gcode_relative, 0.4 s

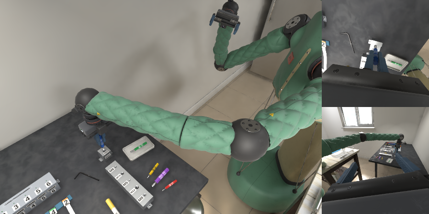R 513 -55 365, 23 97 -7, 95 -21 22, 110. L 978 497 109, 0 0 -100, -55 -84 0, 11. Camera 661 1010 798, 11 -73 -68, -99 -14 -1

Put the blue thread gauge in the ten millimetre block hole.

T1 G91 G1 X0.0 Y-0.1 Z0.0
T2 G91 G1 X-26.2 Y21.8 Z21.5 A0.0 B0.0 C0.0 S8.4
